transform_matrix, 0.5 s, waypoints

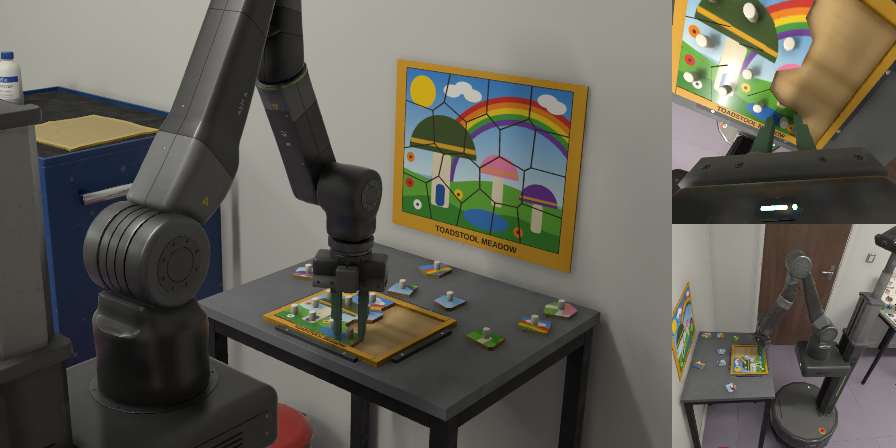R 410 -36 830, 0 0 -100, 53 -85 0, 27. Base. Camera -597 -908 1454, 70 63 -32, 67 -74 1
matrix: 0.846 0.533 -0.001 0.410 0.533 -0.846 -0.003 -0.036 -0.003 0.001 -1.000 0.830; gripper: 0.027
base: 0.000 0.000 0.000

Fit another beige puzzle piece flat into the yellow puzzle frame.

matrix: 0.877 0.480 0.019 0.459 0.480 -0.877 0.014 -0.025 0.024 -0.003 -1.000 0.856
